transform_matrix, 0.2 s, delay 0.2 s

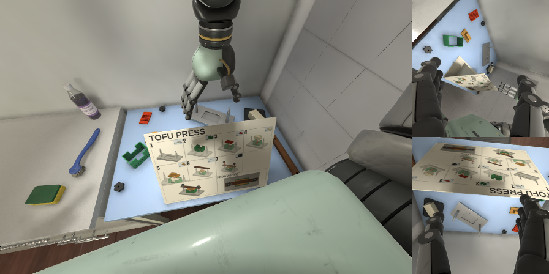R 390 -130 353, 0 0 -100, 0 100 0, 126, tips 0 -75 145, 23 74 147, 0 74 147, -23 74 147. L 380 329 410, 48 -59 -64, 40 -51 77, 126, tips 0 76 145, 23 -74 147, 0 -74 147, -23 -74 147. Base. Camera 121 -21 608, 54 -18 -82, -32 -95 0
right matrix: -1.000 0.001 -0.002 0.390 0.001 1.000 -0.001 -0.130 0.002 -0.001 -1.000 0.353; gripper: 0.126; thumb: 0.000 -0.075 0.145; index: 0.023 0.074 0.147; middle: 0.000 0.074 0.147; ring: -0.023 0.074 0.147
left matrix: 0.779 0.399 0.484 0.380 0.627 -0.505 -0.593 0.329 0.008 0.765 -0.644 0.410; gripper: 0.126; thumb: 0.000 0.076 0.145; index: 0.023 -0.074 0.147; middle: 0.000 -0.074 0.147; ring: -0.023 -0.074 0.147
base: 0.000 0.000 0.000

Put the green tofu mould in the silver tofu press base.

right matrix: -1.000 0.001 -0.001 0.390 0.001 1.000 0.000 -0.130 0.001 0.000 -1.000 0.353
left matrix: 0.823 0.323 0.467 0.386 0.563 -0.564 -0.604 0.292 0.068 0.760 -0.646 0.417
